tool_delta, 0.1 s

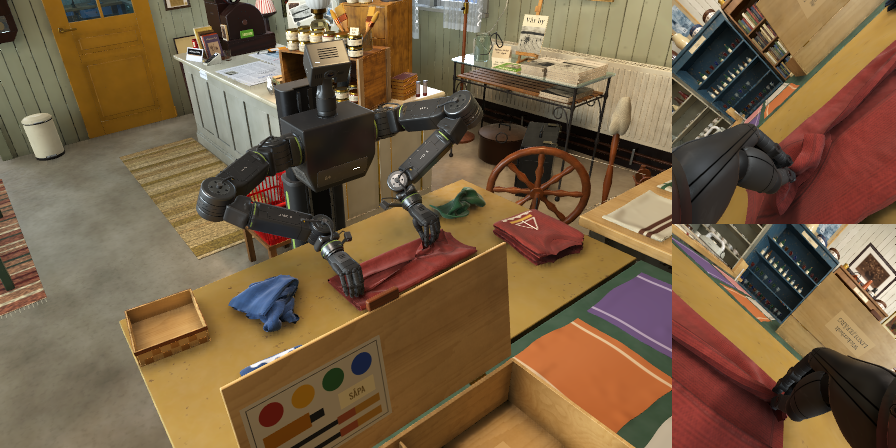R -4 859 1070, 22 91 -35, 50 -41 -76, 0, tips 13 33 104, 18 44 106, 3 42 105, -11 41 102, -24 43 92. L 210 854 1277, 15 96 -23, -53 28 80, 0, tips 13 -37 104, 19 -43 106, 4 -41 106, -11 -42 102, -24 -43 92. Base. Camera 888, -4 52 86, 100 8 0

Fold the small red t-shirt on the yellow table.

R500500500500500500526t499484500i499516499m501515500r500517500l500518499 L500500500500500500530t499521501i499481500m500479500r501480500l500479500
